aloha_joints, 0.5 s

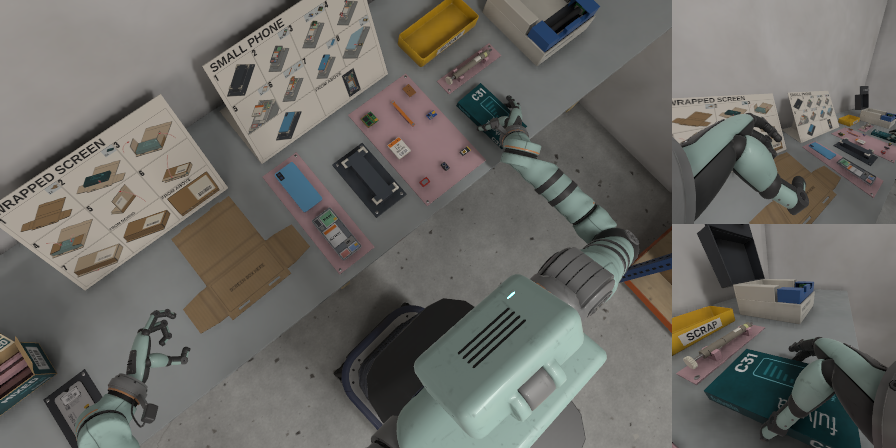R joints -11 44 15 109 22 -71 139, 413 -574 802, 71 -1 -71, -4 -100 -3, 81, tips 1 -8 102, 19 103 97, 3 89 103. L joints 23 76 0 96 152 -72 17, 480 315 1041, -17 -78 -61, -92 35 -19, 36, tips 13 -6 94, 13 -73 95, 5 -36 62. Torso joints 214. Base. Camera 247 136 1984, 19 -17 -97, -69 -72 0
[0.401, 1.318, -0.008, 1.669, 2.656, -1.254, 0.297, 0.45, 0.013, -0.006, 0.094, 0.013, -0.073, 0.095, 0.005, -0.036, 0.062, -0.197, 0.765, 0.259, 1.909, 0.382, -1.233, 2.431, 1.00, 0.001, -0.008, 0.102, 0.019, 0.103, 0.097, 0.003, 0.089, 0.103, 0.214, 0.000, 0.000, 0.000]

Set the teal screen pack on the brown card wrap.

[0.402, 1.319, -0.009, 1.669, 2.656, -1.254, 0.298, 0.45, 0.013, -0.006, 0.094, 0.013, -0.073, 0.095, 0.005, -0.036, 0.062, -0.196, 0.765, 0.259, 1.908, 0.381, -1.232, 2.431, 0.89, -0.002, 0.011, 0.103, 0.020, 0.106, 0.096, 0.003, 0.076, 0.105, 0.214, 0.000, 0.000, 0.000]
